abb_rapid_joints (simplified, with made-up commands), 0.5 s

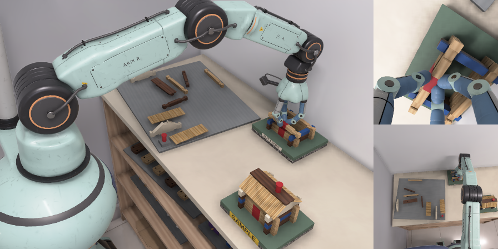R joints 9 63 50 0 67 -8, 638 -111 79, -9 -1 -100, 100 -2 -9, 8, tips 0 -16 147, 6 7 144, -7 7 143. Torso joints 306. Base. Camera -150 -731 828, 44 65 -63, 83 -56 0
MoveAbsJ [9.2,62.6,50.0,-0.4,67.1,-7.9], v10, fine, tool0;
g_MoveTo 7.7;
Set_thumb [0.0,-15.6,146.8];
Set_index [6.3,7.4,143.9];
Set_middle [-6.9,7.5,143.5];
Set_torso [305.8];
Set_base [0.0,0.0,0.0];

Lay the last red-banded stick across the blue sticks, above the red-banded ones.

MoveAbsJ [9.0,63.6,49.2,-0.9,67.1,-7.5], v20, fine, tool0;
g_MoveTo 0.0;
Set_thumb [0.0,-3.9,140.6];
Set_index [0.0,0.0,139.1];
Set_middle [-1.0,0.5,139.3];
